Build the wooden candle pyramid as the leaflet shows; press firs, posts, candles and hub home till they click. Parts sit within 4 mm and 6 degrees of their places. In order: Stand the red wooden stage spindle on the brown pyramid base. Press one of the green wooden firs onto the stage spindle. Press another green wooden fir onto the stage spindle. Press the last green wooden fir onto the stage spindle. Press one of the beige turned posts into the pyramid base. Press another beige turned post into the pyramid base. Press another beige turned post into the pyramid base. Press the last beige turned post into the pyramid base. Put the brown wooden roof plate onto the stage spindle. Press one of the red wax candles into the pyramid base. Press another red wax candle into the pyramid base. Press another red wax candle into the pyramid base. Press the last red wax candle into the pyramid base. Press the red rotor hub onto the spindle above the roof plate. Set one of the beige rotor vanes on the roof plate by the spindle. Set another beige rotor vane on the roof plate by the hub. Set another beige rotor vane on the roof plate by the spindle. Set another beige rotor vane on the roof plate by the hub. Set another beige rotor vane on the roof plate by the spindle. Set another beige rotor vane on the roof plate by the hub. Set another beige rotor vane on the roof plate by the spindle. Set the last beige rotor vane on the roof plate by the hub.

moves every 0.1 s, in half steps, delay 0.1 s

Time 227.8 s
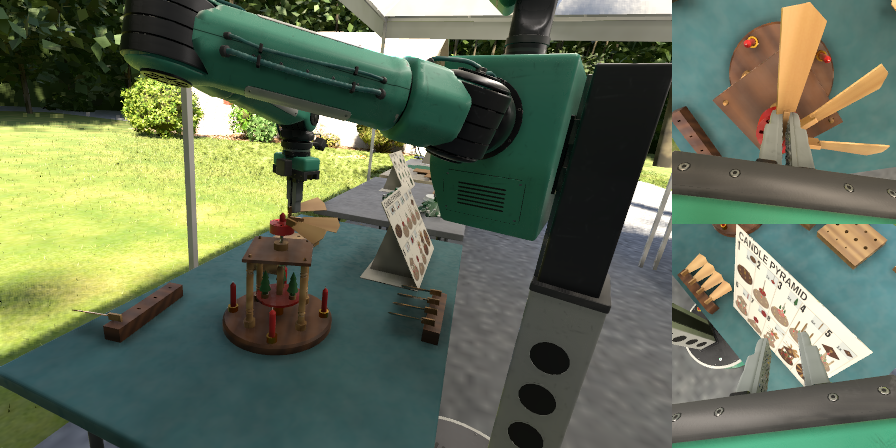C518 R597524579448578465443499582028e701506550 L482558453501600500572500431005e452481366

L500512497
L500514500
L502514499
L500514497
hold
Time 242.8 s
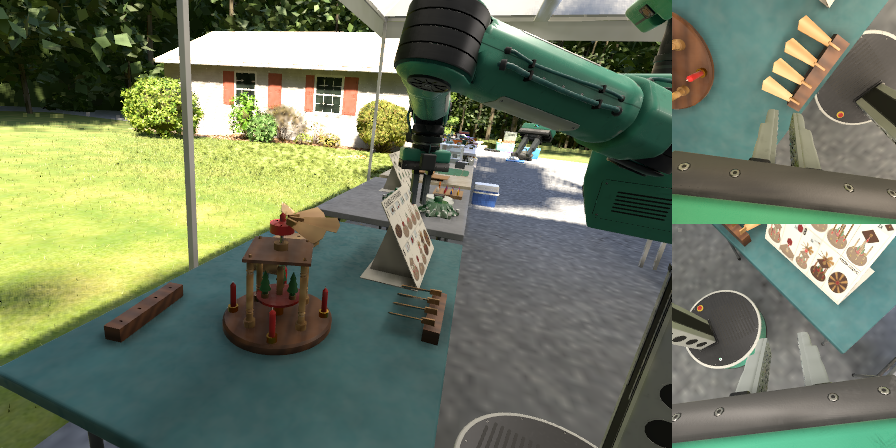C518 R678524587448578465443499582028e781506558 L556549463501600500600499501013e534476374

L514544475498470501500
L519568464498456501500
L521586460497444500500
L521594458499438498500e497542490
L521596458499436498500e499544491
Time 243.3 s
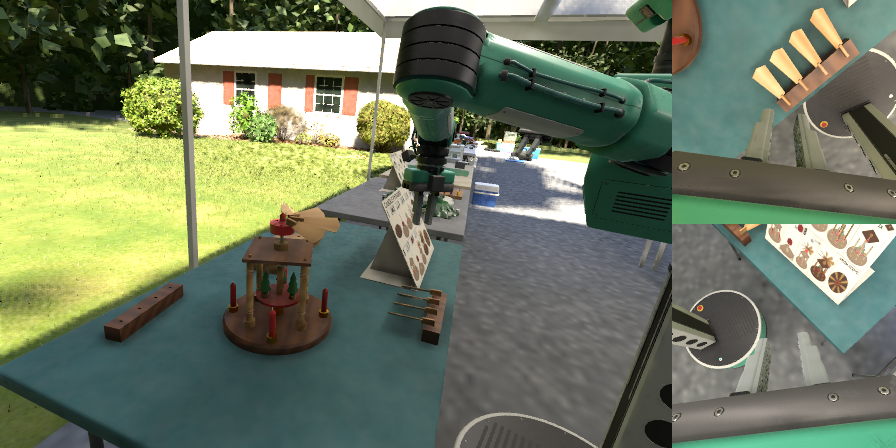C518 R678524587448578465443499582028e781506558 L560563456501600498595500532022e533482372

L523594459497436500500e497548492
L522592462497436500500e497554490
L520592463499436498500e500556490
L518592467499438498500e502556489
L514586475499452498500e502552499
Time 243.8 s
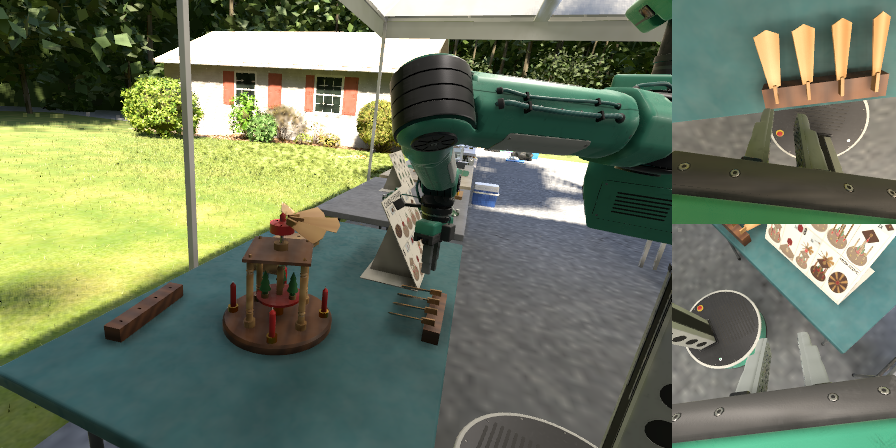C518 R678524587448578465443499582028e781506558 L566589446504600497559500581022e532496369

L512578482500466500500e502548506
L509560491502484499500e500534507
L504542495502494499500
L500522497
hold
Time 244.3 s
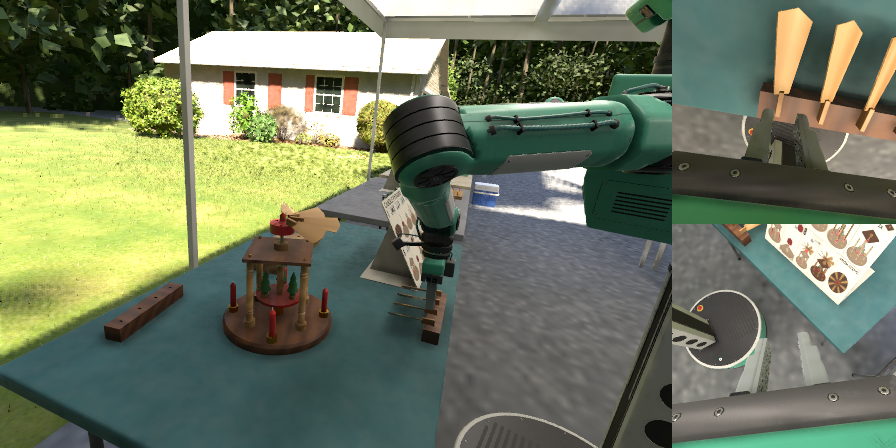C518 R678524587448578465443499582028e781506558 L569608443506600498535500594022e533507370

hold
hold
L499514496500502500500
L499528491502504499500
L500532490
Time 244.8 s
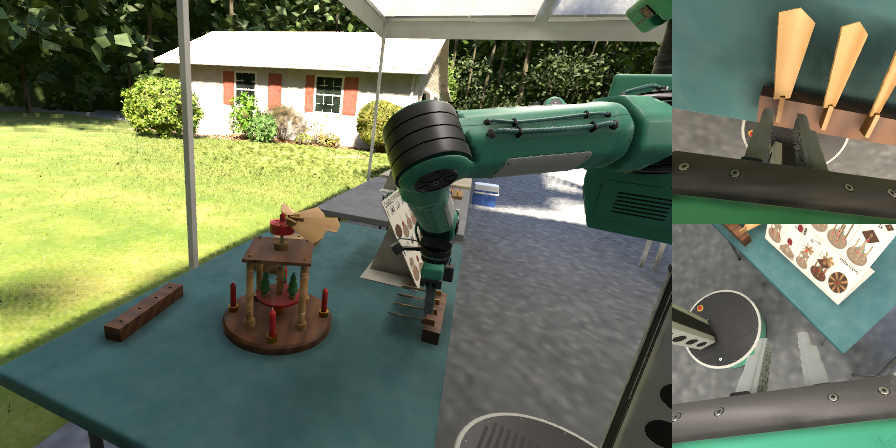C518 R678524587448578465443499582028e781506558 L569611442506600498536500593022e533508370

L500530493
L502528496
L503522498
L502512499
hold
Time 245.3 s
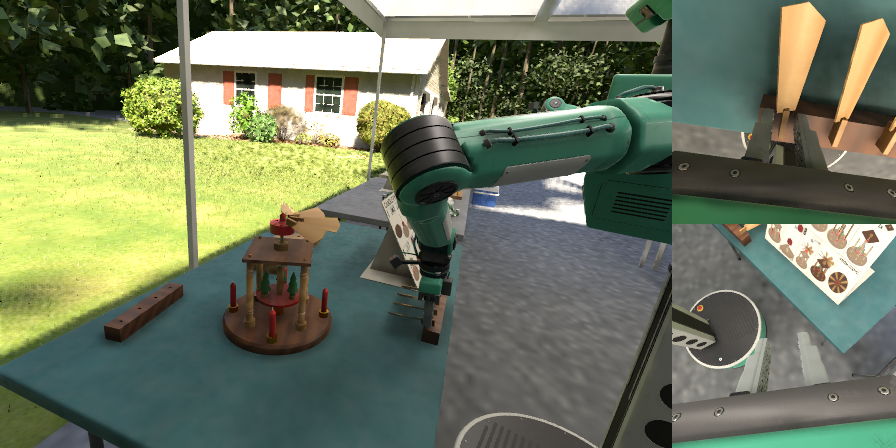C518 R678524587448578465443499582028e781506558 L569619441506600498537499593022e533513371

hold
L500498497503500500478
hold
L500500497500500500500
hold
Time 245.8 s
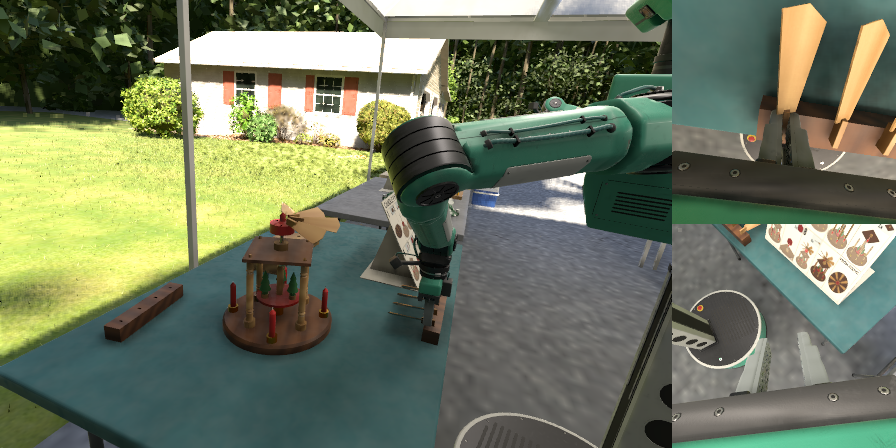C518 R678524587448578465443499582028e781506558 L569619441506600499537499593005e533513370

hold
hold
L502498499501500504500
L502496499502500506500
L502494499503500508500e498494504
L500490497503500508500
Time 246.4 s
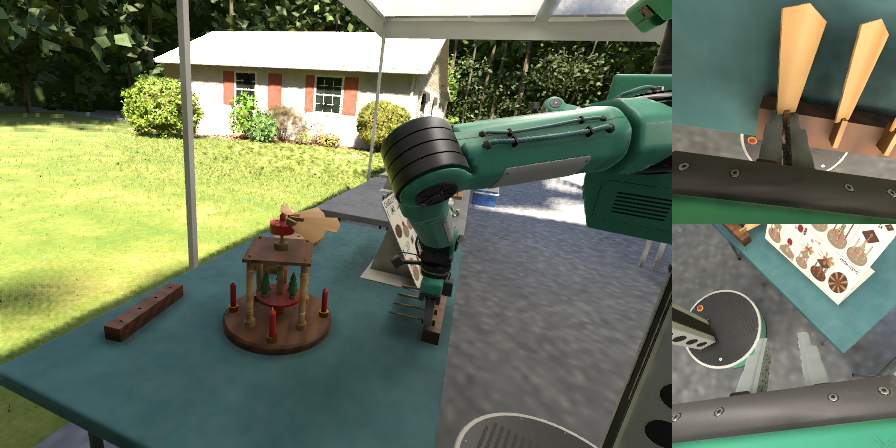C518 R678524587448578465443499582028e781506558 L569619441504600499537499593005e533513371

L500480497
L500468497500500503500
L499456498
L494450499500502500500
L475438503500506500500
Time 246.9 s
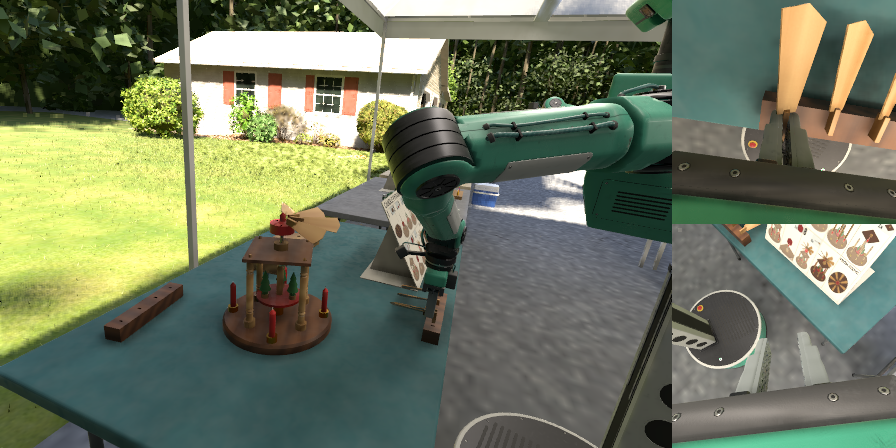C518 R678524587448578465443499582028e781506558 L569612441499600500537500593005e533510369

L459426507500510500500e501446477
L447418511500512500500
L439414511500512500500
L435412512500512500500
L433414513500514500500
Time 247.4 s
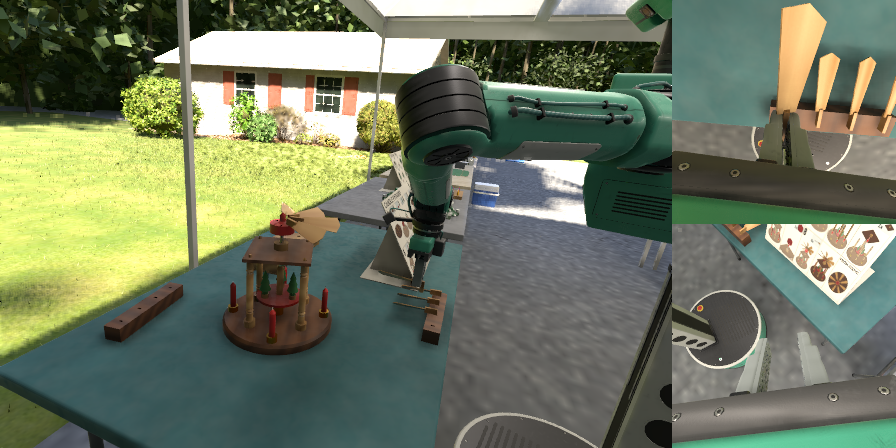C518 R678524587448578465443499582028e781506558 L557592444499600501545500589005e535497362

L434416515500514500500e506458491
L432418514498514501500
L429420514498514501500
L427422515500512500500
L422424514500512500500
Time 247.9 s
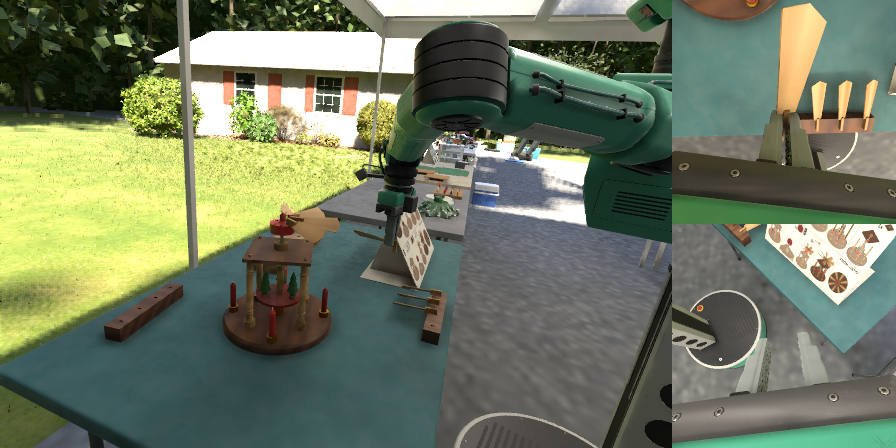C518 R678524587448578465443499582028e781506558 L538569448499600500557500582005e537487359

L417430515500512500500e497476517
L412438514500512500500e497472520
L409444513501512502500
L404456510500510503500
L400466508500508503500
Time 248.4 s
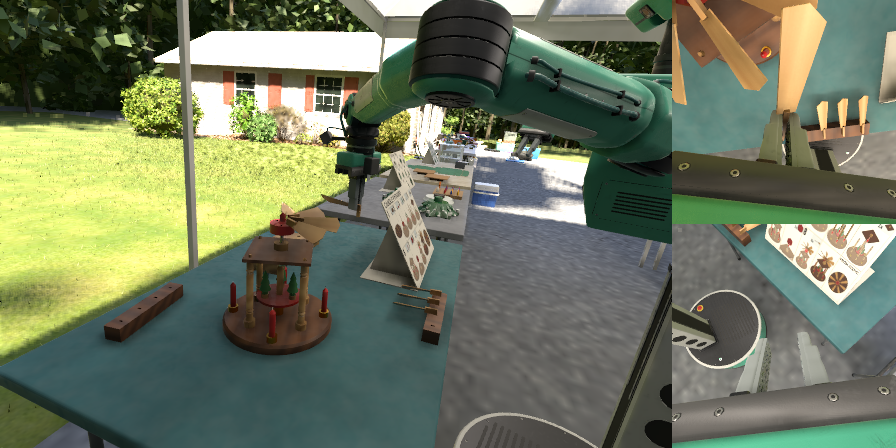C518 R678524587448578465443499582028e781506558 L515551452500600501566500575005e536480362

L395480504
L394492502501504502500e489500543
L393502498e486504552
L396512495500502503500e485514555
L410522495e487518554
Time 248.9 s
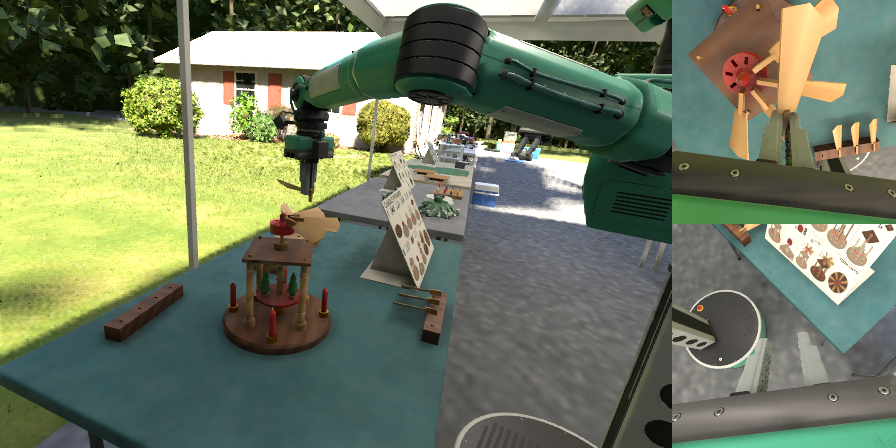C518 R678524587448578465443499582028e781506558 L486547454500600501570499572005e533480373

L429528494e488520548
L459534495e492522530
L485536496e496518515
L498522497
L502506496500500500500
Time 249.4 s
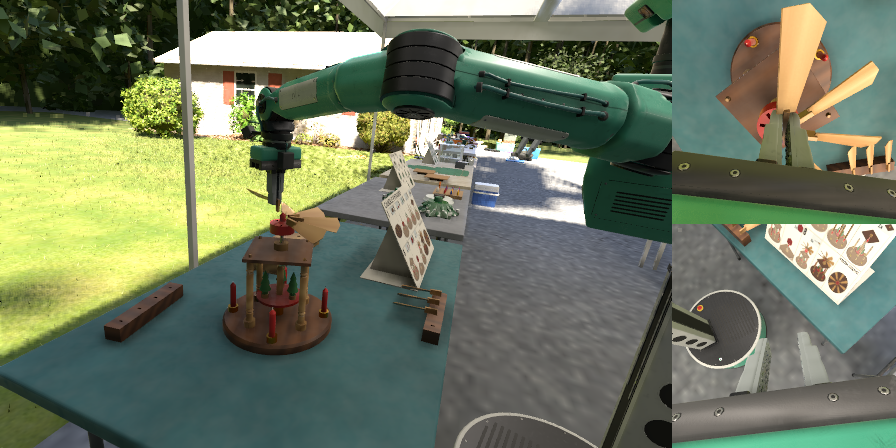C518 R678524587448578465443499582028e781506558 L470555453499600500570500571005e530485382

hold
hold
L500508497
L500516497499500498500
L500516497
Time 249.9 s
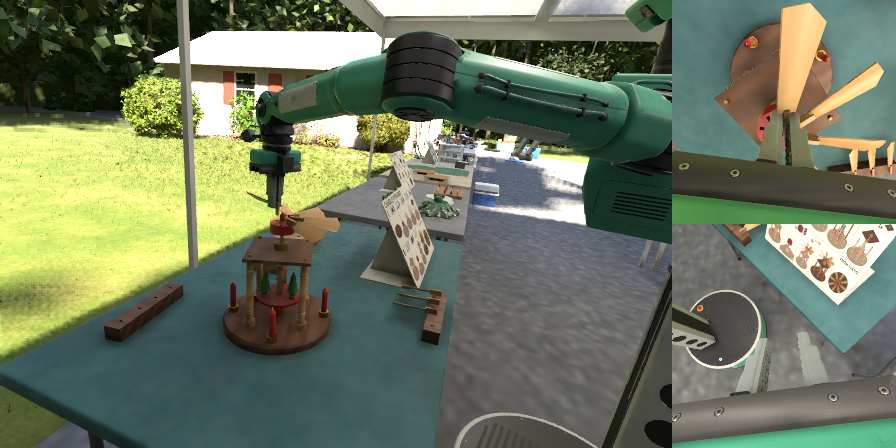C518 R678524587448578465443499582028e781506558 L470557453499600500570500571005e530486382

L502512499
L503512498
L503514498
L500514497
L500514497
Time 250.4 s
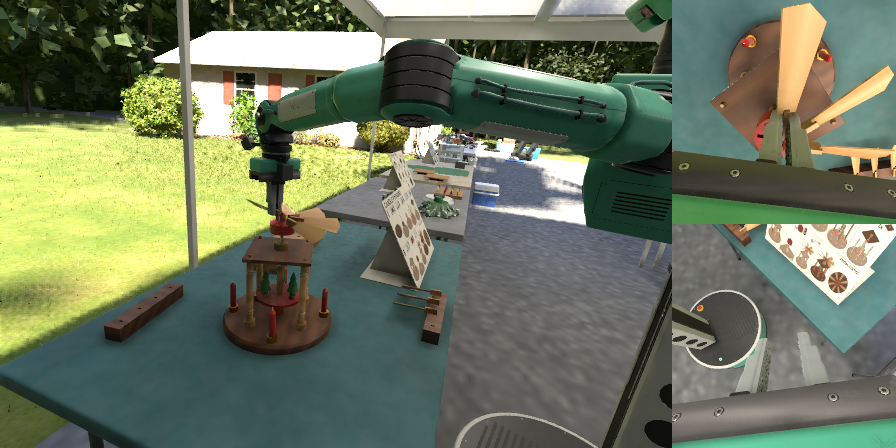C518 R678524587448578465443499582028e781506558 L470561453500600500570500571005e530488383

L500508497
hold
hold
hold
L502502499502500499510
L502502499502500499508
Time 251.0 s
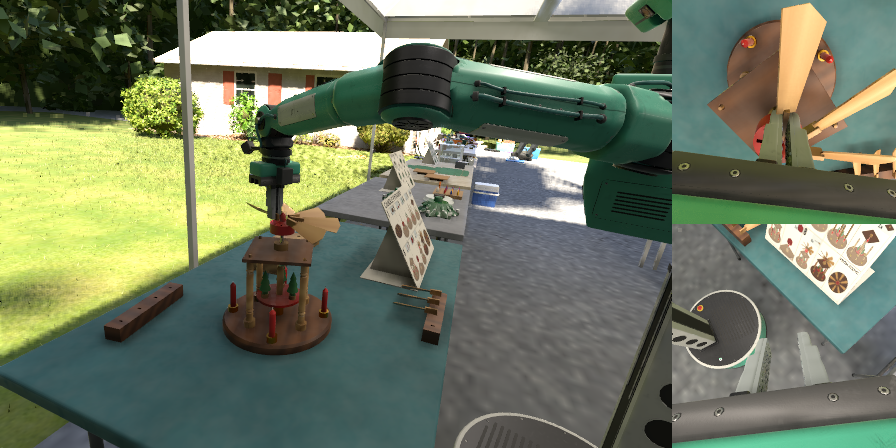C518 R678524587448578465443499582028e781506558 L470563453500600500570500571005e530489383

L500500497
hold
L503486498
L502466499
L507454500500498500509
